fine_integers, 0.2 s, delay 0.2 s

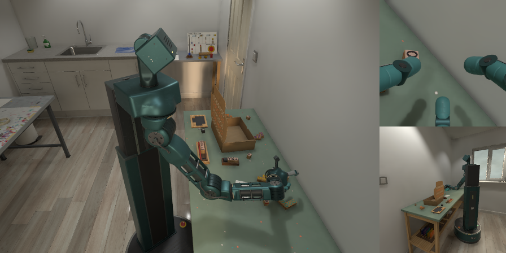R 378 529 97, 8 90 -44, 100 -10 -2, 56, tips 0 -36 152, 31 18 153, -31 18 153. Base. Camera 715 -335 929, -67 50 -55, 60 80 -1
37831,52893,9715,-16240,-14602,-10004,5585,0,-3638,15229,3114,1798,15279,-3147,1817,15262,0,0,0

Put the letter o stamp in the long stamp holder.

37600,54005,9735,-17543,-11916,-7557,5594,0,-3629,15268,3099,1843,15273,-3132,1862,15256,1,0,0
